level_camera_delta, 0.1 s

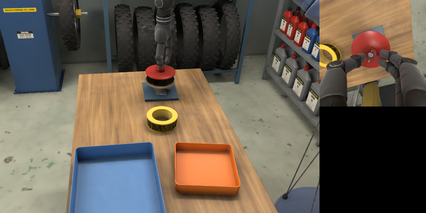R 28 652 1296, 0 100 0, 24 0 97, 36, tips 0 -30 176, 15 29 179, -15 28 178. Camera 805, 1 56 83, 100 -3 0

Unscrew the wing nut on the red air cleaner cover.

R519499510500500500501t500500500i500500500m500501500
